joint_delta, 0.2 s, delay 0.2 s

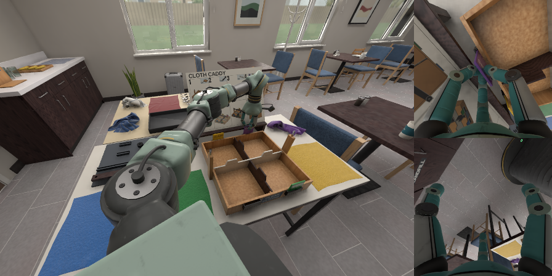R joints -2 126 4 120 -83 88 92, 335 -406 241, 0 0 -100, 0 100 0, 142, tips 0 -82 147, 71 41 147, -71 41 147. L joints 85 47 -75 48 -139 119 -144, 593 481 100, 0 -3 -100, -25 -97 3, 1, tips 0 10 147, 6 -4 146, -6 -4 146. Torso joints 352. Base. Head 58 40. Camera 70 72 546, 40 65 -64, 85 -53 0

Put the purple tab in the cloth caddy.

L494499503499502494502516t500473482i487519487m513520486 B500500500
